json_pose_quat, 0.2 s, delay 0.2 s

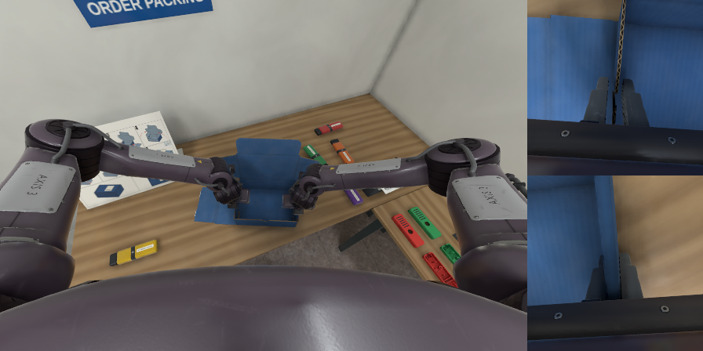R 440 -126 27, 27 -1 -96, -4 -100 0, 9. L 456 104 55, 32 -2 -95, -5 -100 0, 14. Base. Head 0 57. Camera 117 0 758, 54 0 -84, 0 -100 0
{"right": {"position": [0.440, -0.126, 0.027], "rotation": [0.004, 0.991, -0.022, 0.135], "gripper": 0.009}, "left": {"position": [0.456, 0.104, 0.055], "rotation": [0.004, 0.986, -0.025, 0.165], "gripper": 0.014}, "base": [0.000, 0.000, 0.000], "head": [0.001, 1.002]}

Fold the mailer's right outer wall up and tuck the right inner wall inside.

{"right": {"position": [0.437, -0.125, 0.004], "rotation": [0.001, 0.991, -0.024, 0.130], "gripper": 0.000}, "left": {"position": [0.455, 0.124, 0.109], "rotation": [0.003, 0.988, -0.025, 0.152]}}
